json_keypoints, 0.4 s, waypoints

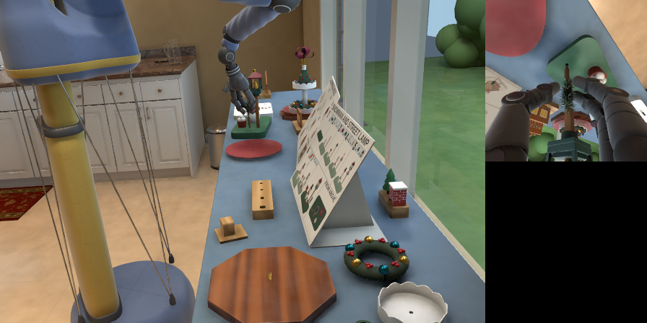R 641 -58 133, 34 6 -94, -17 98 0, 20, tips 0 -22 176, 15 21 178, -15 21 178. Base. Camera -253 -1685 570, 43 83 -35, 87 -48 -8
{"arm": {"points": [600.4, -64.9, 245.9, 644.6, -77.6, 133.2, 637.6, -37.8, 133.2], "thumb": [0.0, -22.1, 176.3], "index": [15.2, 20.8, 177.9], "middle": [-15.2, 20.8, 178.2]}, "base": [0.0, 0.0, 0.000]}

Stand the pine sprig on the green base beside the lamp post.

{"arm": {"points": [600.1, -64.3, 238.5, 643.0, -69.7, 125.8, 638.6, -44.4, 125.9], "thumb": [0.0, -18.4, 174.7], "index": [15.2, 17.4, 176.8], "middle": [-15.2, 18.6, 177.8]}}
